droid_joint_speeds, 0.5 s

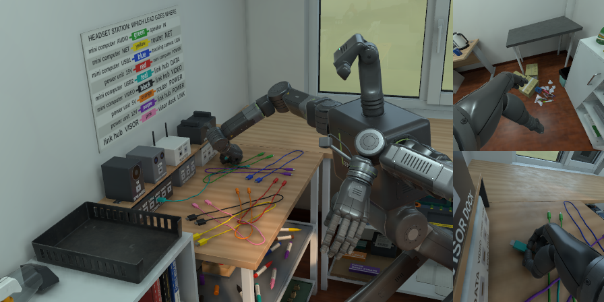R joints 94 91 -114 82 -119 92 -5, 244 -735 -4, 9 -42 -90, -98 -21 0, 0, tips 18 39 106, 20 53 107, 6 43 67, -10 40 59, -21 40 53. L joints 147 82 -109 140 -107 100 -62, 396 338 271, 35 -21 -91, -52 -85 0, 96, tips 15 12 123, 21 -106 124, 4 -106 125, -13 -107 122, -28 -104 102. Torso joints 188. Base. Camera 935 1231 907, -31 -87 -38, -93 35 -6

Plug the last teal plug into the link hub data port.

[0.03, 0.03, 0.04, 0.03, -0.02, 0.06, -0.03, 1.00, 0.000, 0.000, 0.000, 0.002, -0.002, 0.000, 0.000, 0.002, -0.005, -0.002, 0.003, -0.004, -0.001, 0.002, -0.005, 0.00, 0.00, 0.00, 0.00, 0.00, 0.00, 0.00, 0.00, 0.000, 0.000, 0.000, 0.000, 0.000, 0.000, 0.000, 0.000, 0.000, 0.000, 0.000, 0.000, 0.000, 0.000, 0.000, 0.000, 0.000, 0.000, 0.000]
